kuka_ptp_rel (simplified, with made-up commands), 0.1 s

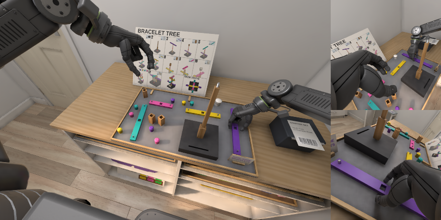R joints 91 39 -111 68 141 -71 -71, 525 -184 22, -29 0 -96, 1 100 0, 20, tips 13 17 104, 13 62 105, 5 37 62, -8 34 56, -18 32 50. L joints 106 69 -77 116 114 -66 37, 435 162 299, -21 -45 -87, -90 43 0, 34, tips 13 -16 104, 19 -62 106, 5 -62 105, -9 -34 55, -18 -33 50. Torso joints 625. Base. Camera 131 21 494, 65 17 -74, 26 -97 0

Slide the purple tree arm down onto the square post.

R: PTP_REL {A1 -0.03, A2 -0.03, A3 0.03, A4 -0.08, A5 0.00, A6 -0.04, A7 -0.02}
R: GRIP(19.0)
R: SET_thumb({thumb_x 0.0, thumb_y 1.4, thumb_z 0.1})
R: SET_index({index_x 0.7, index_y -1.7, index_z 0.4})
L: PTP_REL {A1 0.02, A2 -0.04, A3 -0.04, A4 -0.05, A5 0.00, A6 0.01, A7 -0.01}
L: GRIP(33.4)
